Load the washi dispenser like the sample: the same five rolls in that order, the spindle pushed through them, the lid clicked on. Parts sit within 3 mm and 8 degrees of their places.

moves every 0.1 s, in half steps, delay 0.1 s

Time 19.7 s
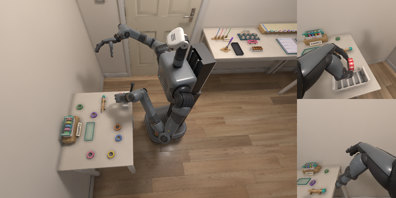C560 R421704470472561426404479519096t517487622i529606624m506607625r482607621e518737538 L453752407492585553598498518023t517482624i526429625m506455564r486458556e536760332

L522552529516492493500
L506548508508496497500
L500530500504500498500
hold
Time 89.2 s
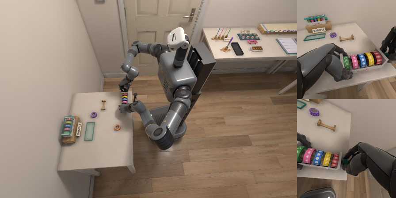C560 R458768429514597481405519525001t516537622i525567626m506541620r486543556e480732520 L459772395494587550598494521028t516484623i526424625m506455563r486457556e520686306

R500502484497502500500e484488491
R500502482497502500500e485492490
Re491498489
hold
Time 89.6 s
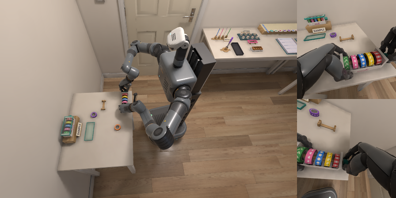C560 R458768428513597480405519527001t516537622i525567626m506541620r486543556e478730520 L459772395494587550598494521028t515484623i526424625m506455563r486457556e521686306

hold
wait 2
R499502489
R500502484
R500500479e487504484
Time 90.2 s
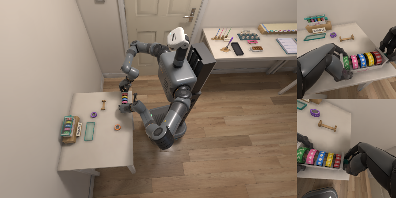C560 R458768427514597479405519527001t516537622i525567626m506541620r486543556e477730519 L459772395494587550598494521028t515484623i526424625m506455563r486457556e521686306

R498500480e486496485
Re489494491
R500502484
hold
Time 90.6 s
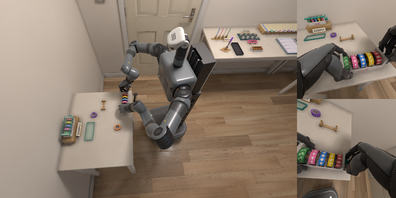C560 R458768426513597480406519527001t516537622i525567626m506541620r486543556e476729518 L459772395494587549598494521028t515484623i526424625m506455563r486457556e521686305

hold
hold
R497500500
R497500513t503523491i498480494m500494496 L502512504
R498502514t501508498i499493499m500498499 L502506501
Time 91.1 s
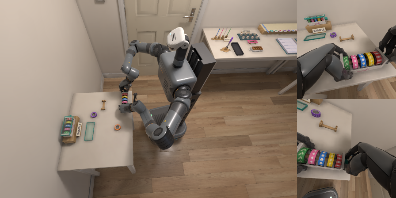C560 R458768427514597479405519526001t517537622i525567626m506541620r486543556e477728520 L459772395494586550598494521028t516484623i526424625m506455563r486457556e521686306

R498502514t499500500i500501500m500501500 L501500498t503475495i498527493
Rt499500499m500502500 L503498497t500491499i499510499
R498500506500502500500t499499499i500502499m500503500 L501498498t499500500i500499500
Rt499499499i500503499m500503500 Lt500501500i500499500
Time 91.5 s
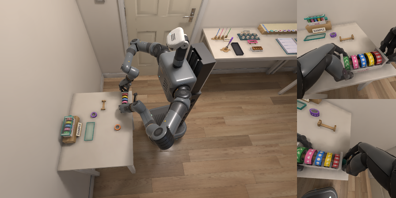C560 R458768429514597479405519526004t517534623i525568626m506542620r486543556e477727521 L459771395495587549598494521029t516485623i526423625m506455563r486457556e521685305

Rt499495500i500505500m500509502r500499502 L498500499t500501500i500498500
Rt500493501i500504500m500515503r500499505 L498500499t500502500i500499500
R500500500i500500499m500518503r500497506 Lt500506500i500495500m500500502r500501502
Ri500496499m500515502r500498506 Lt501509500i501492500m500501506r500501505
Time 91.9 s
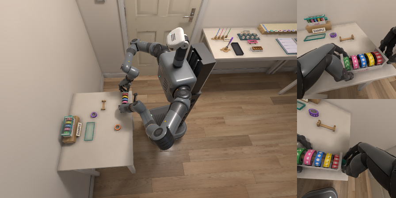C560 R457768429514597479406519527019t516528623i526572625m506557623r487541560e478727521 L459771395495587549598494521034t516488623i527420625m506455564r486457557e521685305

Ri500495499r500499505 Lt501506500i501494500m500500506r500501505
Rm500505501r500500504 Lt501502500m500500506r500501505
Ri500498500 Lt500499500m500500506r500501505
Lr500501504
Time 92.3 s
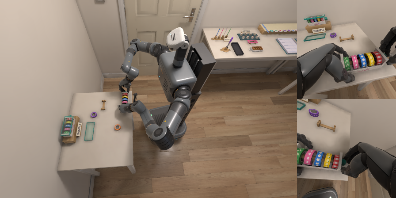C560 R458768429514597479406519527023t517527623i525567625m506566624r487540566e478727521 L459771395495587549598494520042t517494623i527414625m506456571r487459563e521685305

Rt500497500i500503500m500504500 Lt500499500m500501503r500501503
R500500506t500493500i501507500m500507500r500500501 Lr500501502
R500498513 Lt500503500i500497500m500500501
R499486520 L501500498
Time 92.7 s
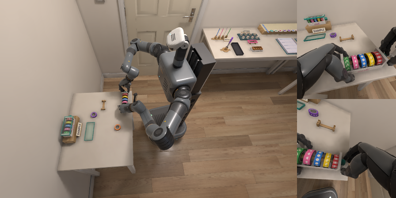C560 R457768429514597479406519527032t516523623i526571625m506571624r487540566e478727522 L459771394495587549598494520041t517493623i527414625m506456574r487460566e521685305

R498468527499500502500i500501500 L502498494
R494438534495500503500 L502484489
R492412540490500505500 L500464484t500503500i500497500
R487398539488500505500e544426553 L492440472
